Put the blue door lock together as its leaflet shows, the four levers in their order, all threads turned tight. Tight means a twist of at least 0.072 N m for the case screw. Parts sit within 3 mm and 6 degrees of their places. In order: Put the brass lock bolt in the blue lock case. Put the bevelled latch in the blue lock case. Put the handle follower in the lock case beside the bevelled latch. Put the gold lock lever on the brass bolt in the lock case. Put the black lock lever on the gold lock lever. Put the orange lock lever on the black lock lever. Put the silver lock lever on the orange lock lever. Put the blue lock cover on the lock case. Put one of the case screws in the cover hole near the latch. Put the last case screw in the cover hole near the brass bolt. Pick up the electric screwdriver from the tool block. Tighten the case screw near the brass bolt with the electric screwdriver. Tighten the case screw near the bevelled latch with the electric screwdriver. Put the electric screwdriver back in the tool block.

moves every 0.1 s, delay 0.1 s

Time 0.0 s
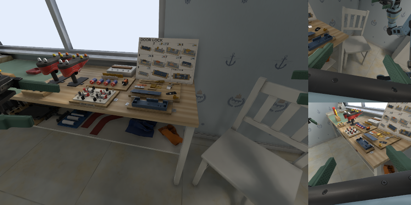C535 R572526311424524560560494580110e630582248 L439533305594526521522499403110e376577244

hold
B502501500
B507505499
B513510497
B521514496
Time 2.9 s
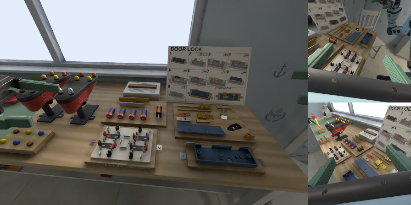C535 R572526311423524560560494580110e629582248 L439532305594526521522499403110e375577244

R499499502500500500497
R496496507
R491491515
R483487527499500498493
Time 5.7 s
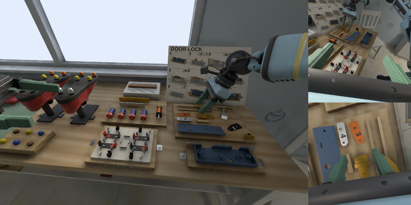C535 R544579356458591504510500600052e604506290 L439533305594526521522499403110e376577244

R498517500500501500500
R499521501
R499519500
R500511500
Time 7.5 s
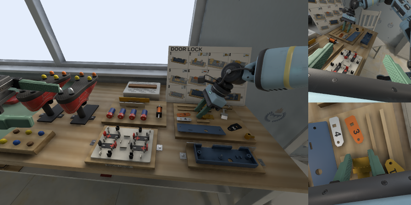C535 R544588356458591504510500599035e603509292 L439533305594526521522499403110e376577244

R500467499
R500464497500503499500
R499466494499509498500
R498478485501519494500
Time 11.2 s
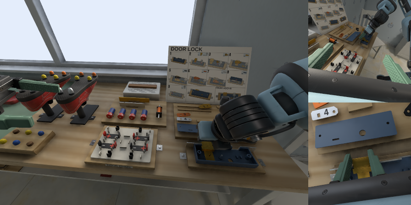C535 R541587319503590543600499495035e603494282 L439533305594526521522499403110e376577244

hold
hold
R500501500499500500511
hold
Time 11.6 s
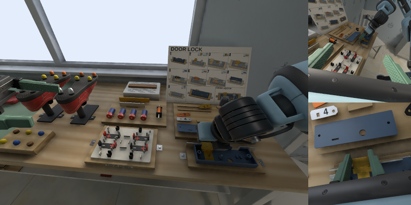C535 R541588319503590543600499495035e604496284 L439533305594526521522499403110e376577244

R500501500
hold
hold
R500493500e505502497
R500484500e512505494
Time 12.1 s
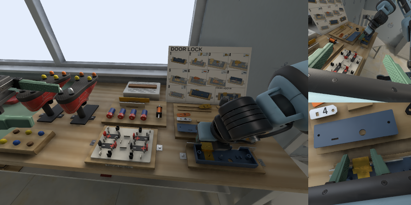C535 R541588319503591542600499495046e604496284 L439533305594526521522499403110e376577244

R505477504499501501500e517504489
R512475511497503502500e520502485
R522483522495505504500
R531495532495507506497
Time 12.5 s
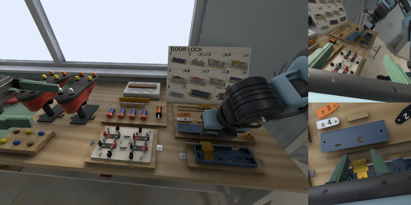C535 R545578323502592540600501492046e610498279 L439533305594526521522499403110e376577244

R537503537495509506500
R539504538495511503500
R535504534491510501500
R531505528485509501500
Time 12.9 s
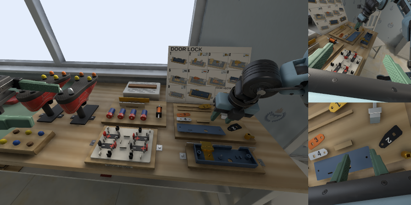C535 R560579338500595531597507478043e618505276 L439533305594526521522499403110e376577244

R527505524482508501500
R525504522481507501500
R519508516485505501500
R512513510492504501500
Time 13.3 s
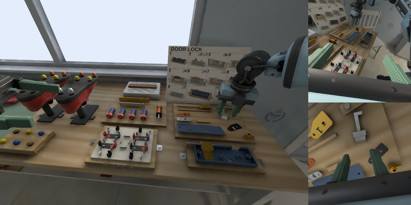C535 R571581348500600505594501466043e614507282 L439533305594526521522499403110e376577244

R506510505497502500500
R502504502
hold
hold
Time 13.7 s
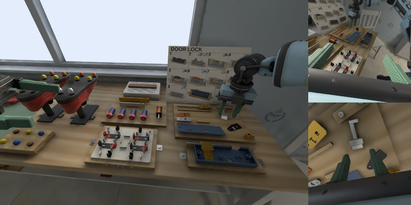C535 R574585350500600500593500464043e611509286 L439533305594526521522499403110e376577244

R500506501500500500491
R499513501500500500490
R499516501
R499513501e501507502
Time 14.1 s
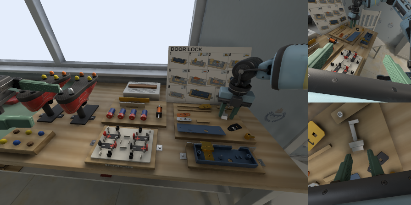C535 R573588350500600500593500464033e611510287 L439533305594526521522499403110e376577244

R500507500
hold
hold
R500500500500500500467
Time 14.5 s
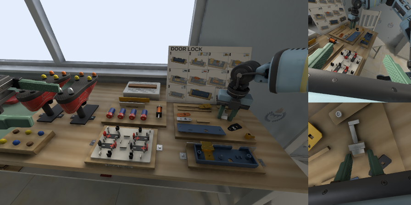C535 R573590350500600500593500464033e611512287 L439532305594526521522499403110e376577244

hold
hold
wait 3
R500490500
R500479499500499500500
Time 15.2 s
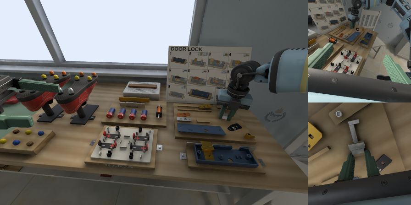C535 R573590350500600500593500464023e611512287 L439533305594526521522499403110e376577244

R499469497501492500500
R499469494501483500500
R498480491501471500500
R497494487502462499500
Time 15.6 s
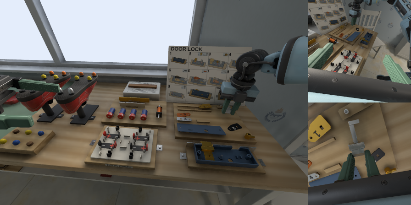C535 R573579349500600501597500476023e612508284 L439532305594526521522499403110e376577244

R496500486504458498500e515508490
R496501486505457497500
R497501486505457497500
R496500486505457496500
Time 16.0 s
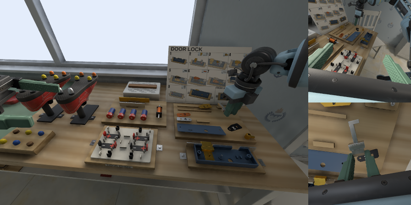C535 R572578343501600506594497535023e618510280 L439533305594526521522499403110e376577244

R496500486504457495500
R496500486503458495500
R496501486502458494500
R497501485501457494500e509509493
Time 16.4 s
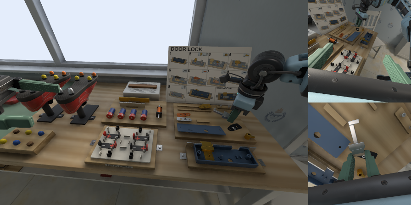C535 R570578337501599514554488583023e623512275 L439533305594526521522499403110e376577244

R497500485499457494500
R496499484498457494500
R495499484496458495500
R496500484495458496500
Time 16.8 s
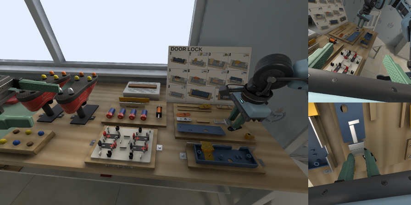C535 R568578331501599514493486599023e625514272 L439533305594526521522499403110e376577244

R497501484494457496500
R496502483494457497500
R496503483494457498500e502506500
R496504484494457498500e503506500
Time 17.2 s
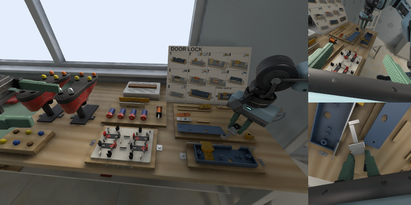C535 R567579324500600507435495576023e626515272 L439533305594526521522499403110e376577244

R497504484496458499500e501505500
R496504485497460500500e503504498
R498509489498471500500e502506500
R499513494499483500500
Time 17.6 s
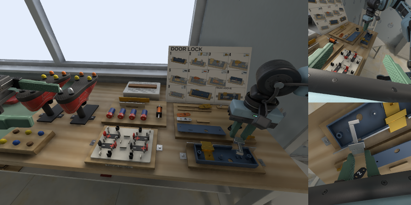C535 R565580317500600500403499524023e628517271 L439533305594526521522499403110e376577244

R499510498500493500500
hold
hold
hold
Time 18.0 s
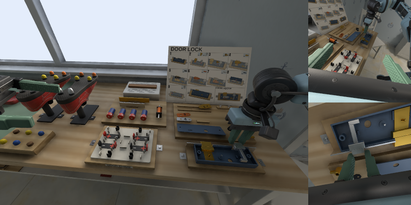C535 R565585315500600500400500509023e628519272 L439533305594526521522499403110e376577244

R500500500
R499502501500499500500
R499504501
R499505501
R500505500
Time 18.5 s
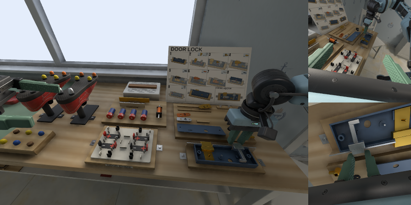C535 R565586316500600500400500508023e627519272 L439533305594526521522499403110e376577244

R500505500
R500505500
R500506500
R500505500
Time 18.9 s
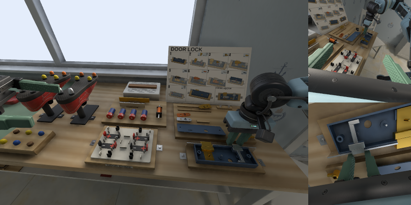C535 R565588316500600500400500508023e627519273 L439533305594526521522499403110e376577244

R500505500
R500504500
hold
hold
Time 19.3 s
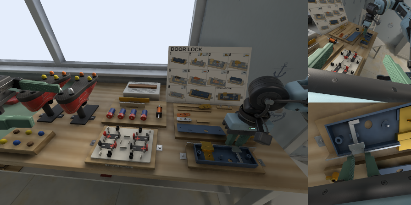C535 R565590316500600500400500508023e627520273 L439533305594526521522499403110e376577244

hold
R500500500500500499513
hold
hold
hold
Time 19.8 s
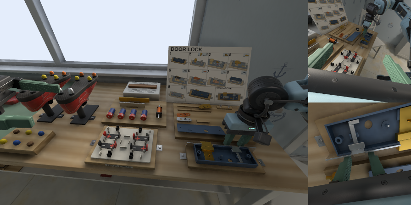C535 R565590316500600500400500508036e627520273 L439533305594526521522499403110e376577244

R500495500
R500486500
R504477502
R511471505500501501500
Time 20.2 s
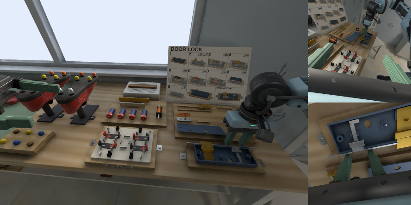C535 R565586316501600500400501508036e627519273 L439533305594526521522499403110e376577243

R524476511500503501500
R540488519500505500500
R541500519499505499497
R529509513
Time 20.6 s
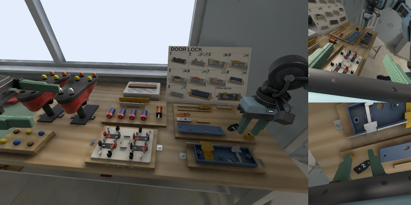C535 R577578322500600500401500513034e631520268 L439533305594526521522499403110e376577244

R515510507500502499500
R506506503
hold
hold
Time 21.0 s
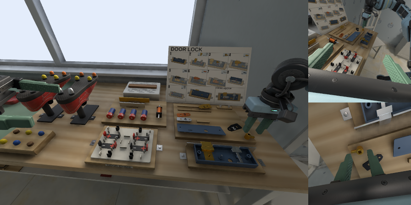C535 R583581325500600499401500515033e632523266 L439533305594526521522499403110e376577244

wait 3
R500506500500499500495
R500512501501499500494
R500515501
R500512500e501508501
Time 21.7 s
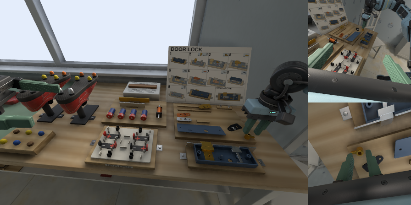C535 R583584325500600500401500514027e632524266 L439533305594526521522499403110e376577244

R500507500e501505500
hold
hold
R500500500500499500473
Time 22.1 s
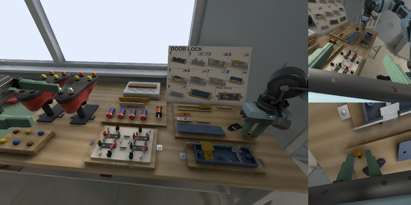C535 R583587325500600500401500515027e633525266 L439532305594526521522499403110e376577244

hold
hold
hold
hold
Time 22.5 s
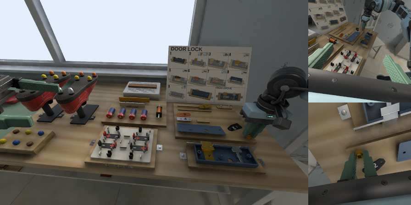C535 R583587325500600500401500514016e633525266 L439532305594526521522499403110e376577244

hold
R500491500
R499480499
R495471497
R491469493501500500500
R481480486506498499500
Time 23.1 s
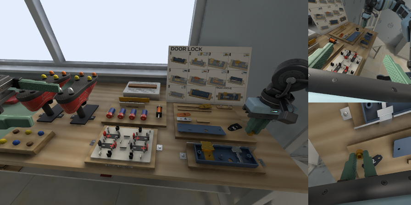C535 R582580324500600501401500514016e632523266 L439532305594526521522499403110e376577244

R471494479510497499500
R464501473508497500500
R462503469502497501500
R461505467494496501500e487486516
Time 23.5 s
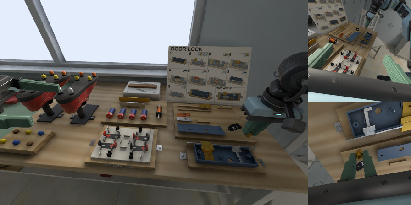C535 R571575316501599511401500510016e633521264 L439532305594526521522499403110e376577244

R464507468489496501500
R475511478491498501500
R488513490496499501500
R496510497
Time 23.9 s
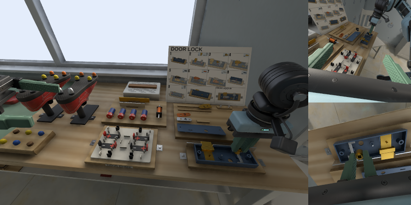C535 R557578303500600501400500506016e627515271 L439533305594526521522499403110e376577244

hold
hold
hold
R501501500
R501503499501500500500
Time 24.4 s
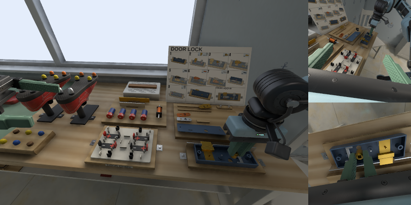C535 R556581302500600500400500505016e626515272 L439533305594526521522499403110e376577244

R501505499
R501506500
R500506500
R500505500
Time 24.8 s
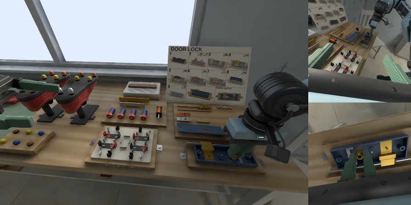C535 R556582302500600501400500505016e627516272 L439533305594526521522499403110e376577244

R500505500
R500505500
R500505500
R500505500
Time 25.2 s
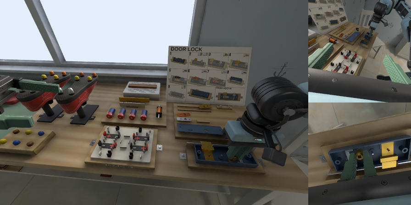C535 R556585302500600501400499505016e627517272 L439533305594526521522499403110e376577244

R500505500
R500505500
R500504500
hold
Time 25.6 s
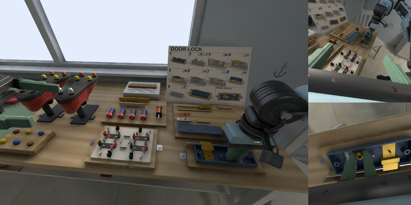C535 R556587302500600501400500505016e627517273 L439533305594526521522499403110e376577244

hold
R500500500
hold
R500500500500500500510
hold
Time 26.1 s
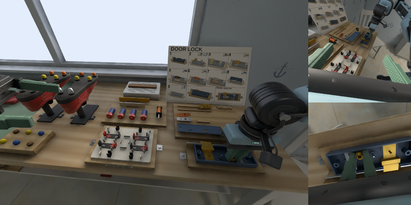C535 R556587302500600501400500505016e627518273 L439533305594526521522499403110e376577244

hold
hold
R500495500
R500486500
R500479509502500500500
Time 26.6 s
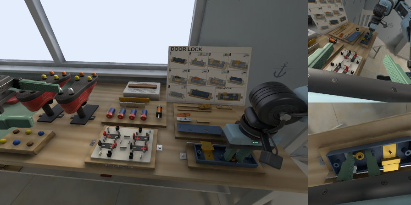C535 R556587302500600501400500505026e627517272 L439533305594526521522499403110e376577244

R500479526505498500500
R501485543511497500508
R501493555520497500500
R502498560524496499515e496501506
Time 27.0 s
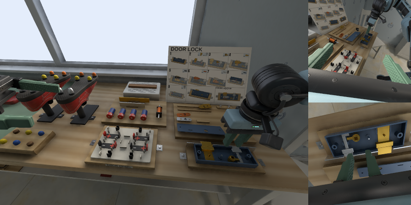C535 R556579312499600509400499503028e625514273 L439533305594526521522499403110e376577244

R502499561523496499500e495504509
R501500559516496499508
R501502555506496499500
R502503548495497498508
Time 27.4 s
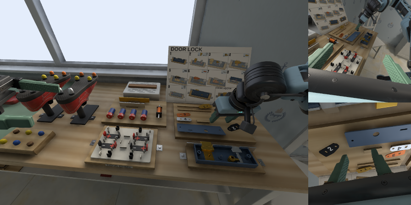C535 R557578338499592538400500497051e622514277 L439533305594526521522499403110e376577244

R502503540487498498500
R501503534484497499509
R501503531482497499500
R501502531483498499508
